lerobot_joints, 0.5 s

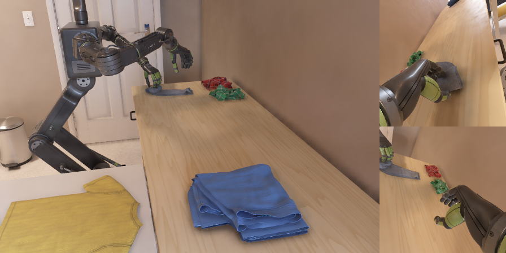R joints 84 71 -72 112 97 -55 -6, 476 -231 1031, 12 13 -98, 68 71 17, 43, tips 15 18 124, 21 76 125, 4 76 125, -12 76 122, -28 78 109. L joints 59 78 -90 124 79 -22 -15, 365 208 821, 10 -15 -98, -55 82 -18, 45, tips 15 -17 124, 21 -76 126, 4 -77 125, -12 -77 122, -28 -79 109. Torso joints 392. Base. Camera 227 -1776 1423, 17 90 -41, 98 -19 -2
{"right_j1.pos": 83.9, "right_j2.pos": 70.9, "right_j3.pos": -72.1, "right_j4.pos": 111.9, "right_j5.pos": 97.3, "right_j6.pos": -55.0, "right_j7.pos": -6.0, "right_grip.pos": 45, "right_thumb_x.pos": 15.1, "right_thumb_y.pos": 17.9, "right_thumb_z.pos": 124.3, "right_index_x.pos": 21.0, "right_index_y.pos": 75.6, "right_index_z.pos": 124.9, "right_middle_x.pos": 4.3, "right_middle_y.pos": 75.7, "right_middle_z.pos": 124.8, "right_ring_x.pos": -12.4, "right_ring_y.pos": 75.9, "right_ring_z.pos": 121.8, "right_little_x.pos": -27.8, "right_little_y.pos": 78.2, "right_little_z.pos": 109.4, "left_j1.pos": 58.6, "left_j2.pos": 78.4, "left_j3.pos": -89.6, "left_j4.pos": 123.9, "left_j5.pos": 79.0, "left_j6.pos": -22.2, "left_j7.pos": -15.4, "left_grip.pos": 47, "left_thumb_x.pos": 15.2, "left_thumb_y.pos": -16.8, "left_thumb_z.pos": 124.1, "left_index_x.pos": 21.0, "left_index_y.pos": -76.3, "left_index_z.pos": 125.6, "left_middle_x.pos": 3.9, "left_middle_y.pos": -76.6, "left_middle_z.pos": 125.2, "left_ring_x.pos": -12.5, "left_ring_y.pos": -76.8, "left_ring_z.pos": 121.9, "left_little_x.pos": -27.8, "left_little_y.pos": -78.7, "left_little_z.pos": 109.4, "t1.pos": 392.5, "forward.pos": 0.0, "left.pos": 0.0, "turn_left.pos": 0.0}

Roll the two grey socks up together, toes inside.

{"right_j1.pos": 83.9, "right_j2.pos": 70.9, "right_j3.pos": -72.1, "right_j4.pos": 111.9, "right_j5.pos": 97.3, "right_j6.pos": -55.0, "right_j7.pos": -5.9, "right_grip.pos": 45, "right_thumb_x.pos": 15.2, "right_thumb_y.pos": 17.8, "right_thumb_z.pos": 124.1, "right_index_x.pos": 21.0, "right_index_y.pos": 76.3, "right_index_z.pos": 124.7, "right_middle_x.pos": 4.3, "right_middle_y.pos": 76.5, "right_middle_z.pos": 124.8, "right_ring_x.pos": -12.5, "right_ring_y.pos": 75.6, "right_ring_z.pos": 121.6, "right_little_x.pos": -27.8, "right_little_y.pos": 78.3, "right_little_z.pos": 109.4, "left_j1.pos": 56.4, "left_j2.pos": 77.5, "left_j3.pos": -90.7, "left_j4.pos": 122.0, "left_j5.pos": 77.9, "left_j6.pos": -19.6, "left_j7.pos": -16.6, "left_grip.pos": 47, "left_thumb_x.pos": 15.1, "left_thumb_y.pos": -16.2, "left_thumb_z.pos": 124.1, "left_index_x.pos": 21.0, "left_index_y.pos": -76.4, "left_index_z.pos": 125.6, "left_middle_x.pos": 4.0, "left_middle_y.pos": -76.7, "left_middle_z.pos": 125.2, "left_ring_x.pos": -12.4, "left_ring_y.pos": -76.9, "left_ring_z.pos": 121.9, "left_little_x.pos": -27.8, "left_little_y.pos": -78.9, "left_little_z.pos": 109.4, "t1.pos": 392.5, "forward.pos": -0.1, "left.pos": 0.1, "turn_left.pos": 0.0}
